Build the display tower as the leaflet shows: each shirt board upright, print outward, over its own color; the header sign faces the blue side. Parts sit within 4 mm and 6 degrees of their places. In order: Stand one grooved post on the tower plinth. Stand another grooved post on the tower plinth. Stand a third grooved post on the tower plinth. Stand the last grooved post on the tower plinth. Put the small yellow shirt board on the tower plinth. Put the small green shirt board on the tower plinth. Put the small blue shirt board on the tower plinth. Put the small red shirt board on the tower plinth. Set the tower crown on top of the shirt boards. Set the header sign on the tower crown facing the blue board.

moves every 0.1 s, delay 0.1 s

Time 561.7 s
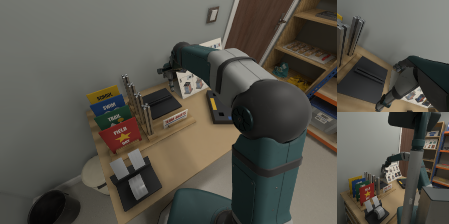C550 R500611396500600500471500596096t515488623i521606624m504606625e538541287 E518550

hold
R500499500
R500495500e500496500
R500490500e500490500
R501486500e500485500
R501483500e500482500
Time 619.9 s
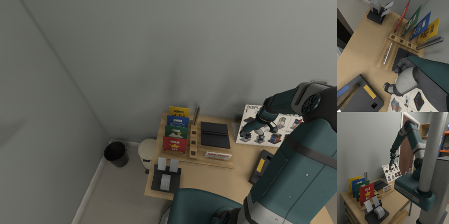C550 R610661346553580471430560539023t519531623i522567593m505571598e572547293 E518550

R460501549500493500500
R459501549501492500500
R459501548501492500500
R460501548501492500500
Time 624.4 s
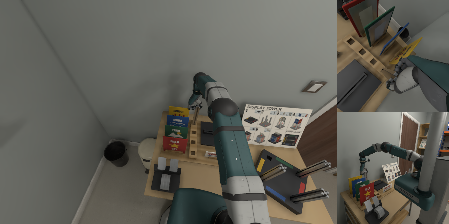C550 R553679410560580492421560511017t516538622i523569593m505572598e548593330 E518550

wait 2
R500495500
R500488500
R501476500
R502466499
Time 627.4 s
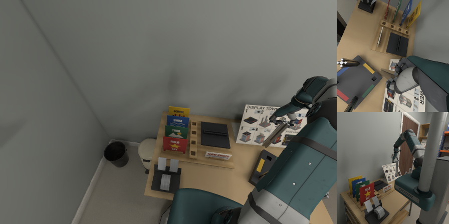C550 R655651349547580462437560549016t517539622i523569593m505572598e594562296 E518550

R529537483500502499500
R523530486
R516520490500501499500
R510512494
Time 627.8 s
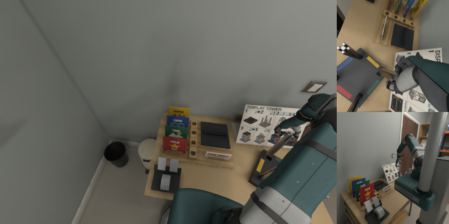C550 R665664343546580461439560551016t517539622i523569593m505572598e601569296 E518550

R504505497
hold
R499499500500500500500
hold
hold
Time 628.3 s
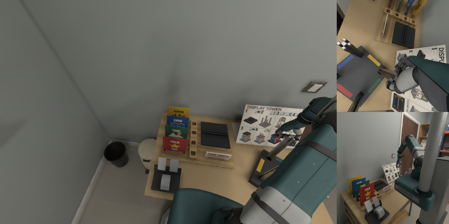C550 R666665343546580461439560551016t517539622i523569593m505572598e602570296 E518550

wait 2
R502503499
R504506497500499500500
R505508497
R504509497500499500500
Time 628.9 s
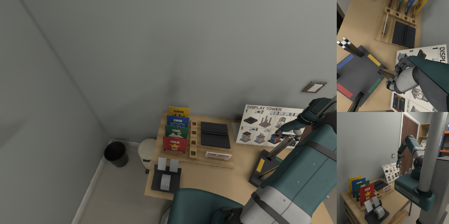C550 R667667342546580462438560551016t517539622i523569593m505572598e603571296 E518550

R502509499
R500508500
R500507500
R500507500
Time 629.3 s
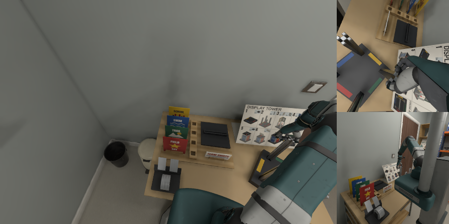C550 R668671341547580462438560550016t517539622i523569593m505572598e604573297 E518550

R500507500
R500506500
hold
hold
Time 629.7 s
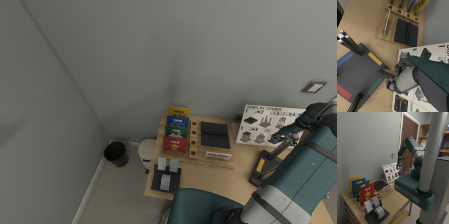C550 R668674341547580462438560550016t517539622i523569593m505572598e605574297 E518550

hold
R501502498
R502505495
R502509493
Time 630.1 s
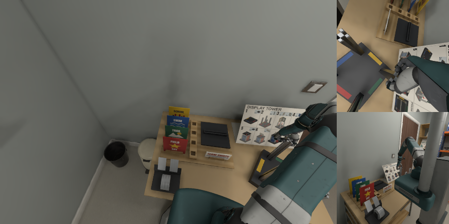C550 R669675340547580462438560550016t517539622i523569593m505572598e606574297 E518550

R502511493
R502510496
R501507499
R500504500
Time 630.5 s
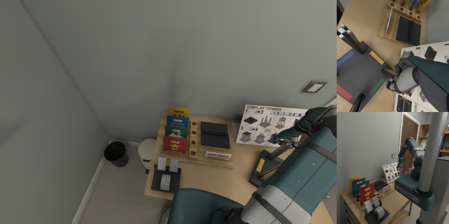C550 R669679339547580462438560550016t517539622i523569593m505572597e607576297 E518550

hold
hold
hold
Rt500494501
hold
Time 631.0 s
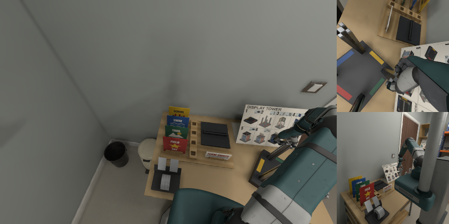C550 R669679339547580462438560550017t517538623i523568593m505571597e607576297 E518550

R500501499
Rt500497500
hold
R500500500t501499500
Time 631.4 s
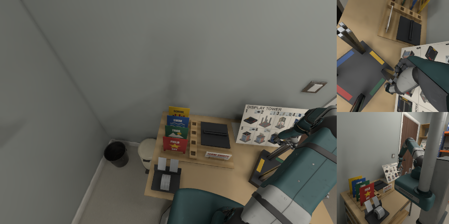C550 R669679339547580462438560550022t517532623i522567593m505571598e607576297 E518550

hold
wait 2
R499494501
R498487502
R498474501
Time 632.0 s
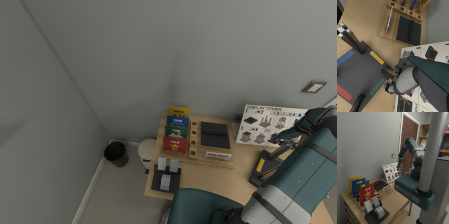C550 R669678339547580462438560550022t518532623i522567593m505571598e606574297 E518550

R495464502500498500500
R481463509500492500500
R464471518500486500500
R450484526500481500500
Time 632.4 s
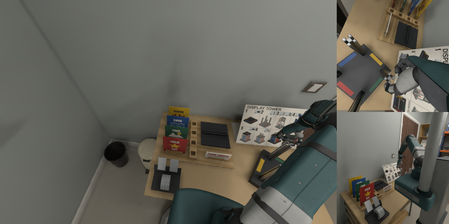C549 R664664342550580466434560545022t518532623i522567593m505571598e598565296 E518550

R443496529500478500500
R442502529500477500500
R442502529499477500500
R443502529499477501500
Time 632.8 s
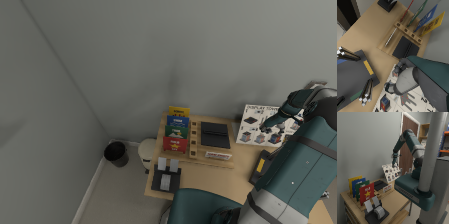C550 R640662354558580484424560523022t518532623i522567593m505571598e586558299 E518550

R443502529500477500500
R443502529500477500500
R442502529500476500500
R443502529500476500500
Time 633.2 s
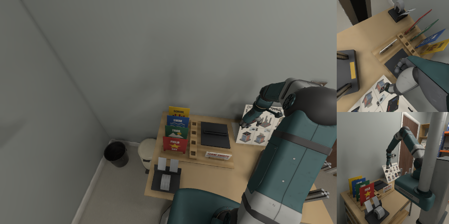C550 R616663367560580504420560495022t518532623i522567593m505571598e574556303 E518550

R444502529500477500500
R444502529500477500500
R444502529500477500500
R444502529500477500500
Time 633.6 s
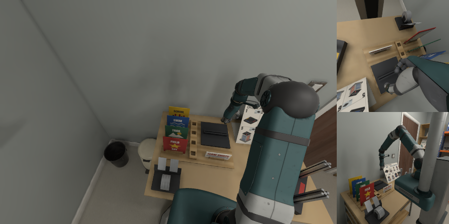C550 R592664380555580524427560469022t518532623i522567593m505571598e563557308 E518550

R444502529500477500500
R444502530500476500500
R445502530500476500500
R445502530500477500500
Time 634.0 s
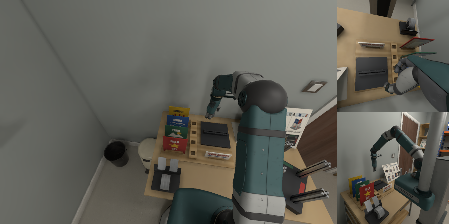C550 R568664394544580541442560445022t518532623i522567593m505571598e553563314 E518550

R445502530501477500500
R445502530501476500500
R445502530500476500500
R445503530500477500500
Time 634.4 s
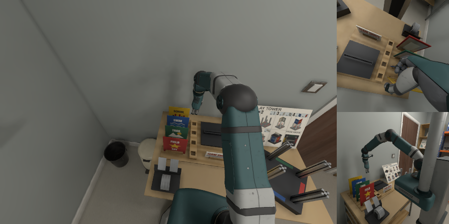C550 R544665407528580553463560429022t518532623i522567593m505571598e542573321 E518550

R448506529501478500500
R458514524501482500500
R469521517501487500500
R483521510501493500500
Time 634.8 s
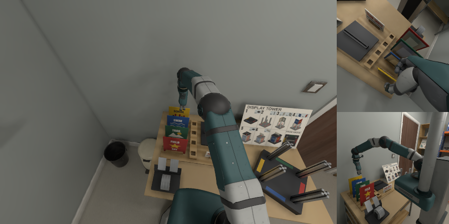C550 R523669418512580558485560421022t518532623i522567593m505571598e534588327 E518550

R494516504501497500500
R500508500
hold
hold
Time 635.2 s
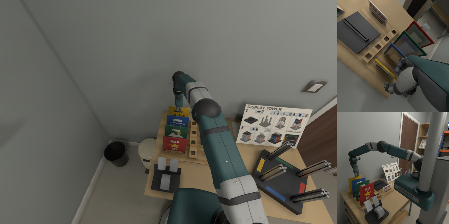C550 R520675420509580559488560421022t518532623i522567593m505571598e533592328 E518550

hold
hold
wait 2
R499504500
R497509500
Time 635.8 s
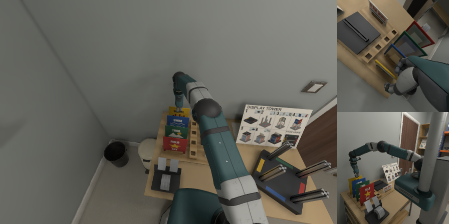C550 R520675420509580560488560421022t518532623i522567593m505571598e533592328 E518550

R496517500
R497522500
R498524500
R499524500
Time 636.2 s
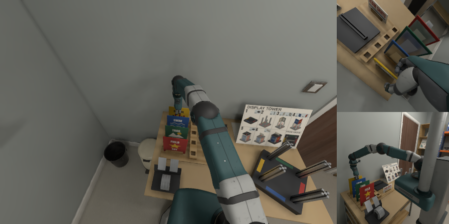C550 R518684419509580559488560421022t518532623i522567593m505571598e532597329 E518550

R500522500
R501519500
R501514501
R500510502
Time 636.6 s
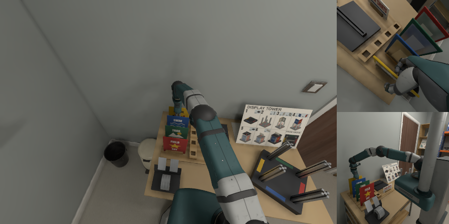C550 R519692420509580559488560421022t518532623i522567593m505571598e532603330 E518550

R500505502
hold
hold
hold
Rt496494500
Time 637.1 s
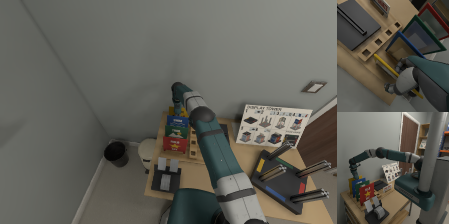C550 R518693420509580560488560421022t518532623i522567593m505571598e532605331 E518550

Rt498511498
Rt499513497
Rt501514496
Rt502514495
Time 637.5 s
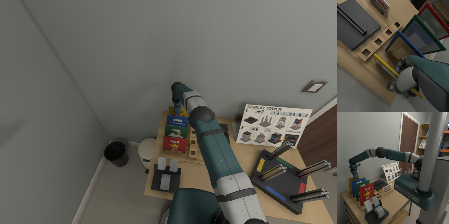C550 R519693420509580560488560421012t516542621i522567593m505571598e532605331 E518550

Rt502514494
Rt503513494
Rt503513493
Rt503512493
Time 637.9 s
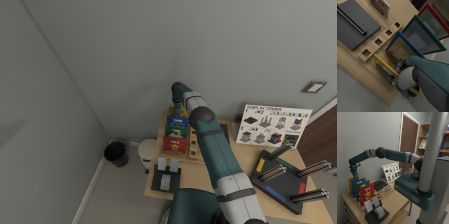C550 R519693420509580560488560421000t519557614i522567593m505571598e532605331 E518550

Rt503512493
Rt503511494
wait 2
R500495500
R500488500
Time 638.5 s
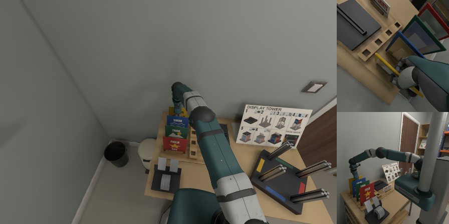C550 R518693420509580560488560421000t519559614i523569593m505572598e532604331 E518550

R500476500
R501466499
R504459497500502500500
R510458494500504500500
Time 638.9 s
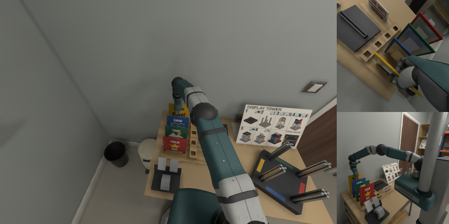C550 R519680420509580560488561421000t520560614i523569593m505572598e532595329 E518550

R524463486499510500500
R538470477499516500500
R548476471500521500500
R553478467500523500500
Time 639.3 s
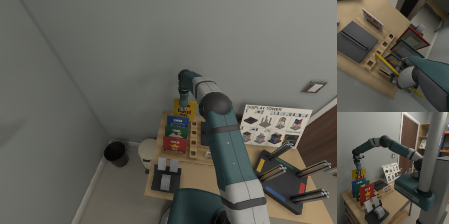C550 R534667412521579557472561426000t520560614i523569593m505572598e539576322 E518550

R554480466499523500500
R554480466499523500500
R553481466499523500500
R554480465499524500500
